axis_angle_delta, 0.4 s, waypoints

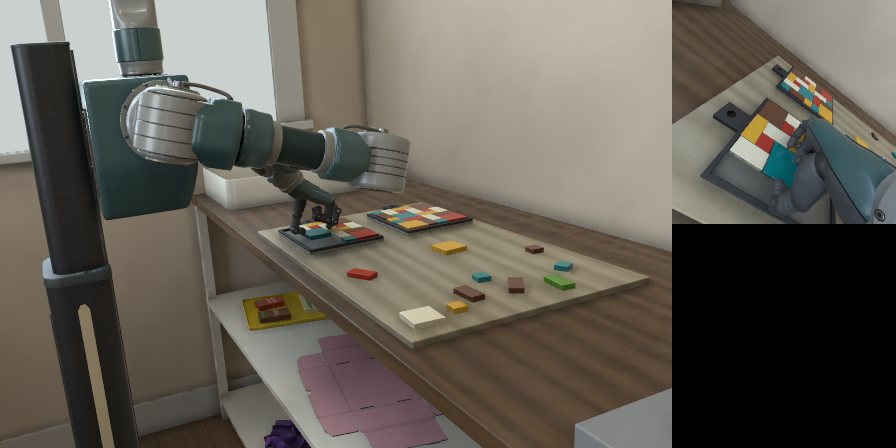R 400 163 27, 1 8 -100, 100 2 1, 32, tips 15 15 109, 16 79 109, 6 45 63, -11 42 56, -22 41 51. Base. Camera -97 -1101 400, 38 89 -25, 91 -41 -7

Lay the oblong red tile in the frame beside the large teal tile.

position: 0.0 -0.1 0.6; gripper: 3.2; thumb: 0.0 0.0 0.0; index: 0.0 0.1 0.0; middle: 0.0 -0.2 1.0; ring: 0.0 -0.2 0.8; little: 0.1 -0.2 0.7
base: 0.0 0.0 0.0
